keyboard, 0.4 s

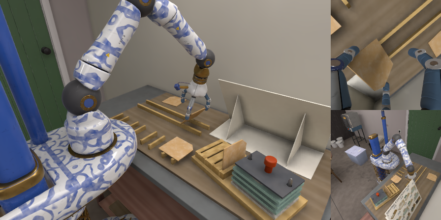R 106 463 874, -16 96 21, 38 -14 91, 120, tips 0 -72 146, 54 31 147, -59 35 147. Base. Camera 1360, -2 47 88, 100 4 0

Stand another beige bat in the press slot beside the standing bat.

> r5 x24 thumb 0 7 0 index -8 -5 0 middle 8 -5 0
